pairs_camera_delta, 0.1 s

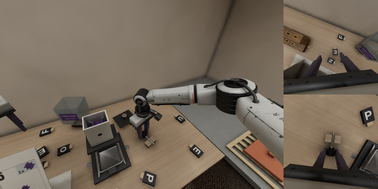R 9 224 611, 3 82 57, -73 41 -55, 36. L -493 154 401, -26 68 69, 52 -51 69, 78. Base. Camera 561, 0 -80 -59

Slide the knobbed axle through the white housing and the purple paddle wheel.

R: position x=+0 y=-6 z=-4 grip=-36 | base forward=+0 left=+0 turn_left=+0.0
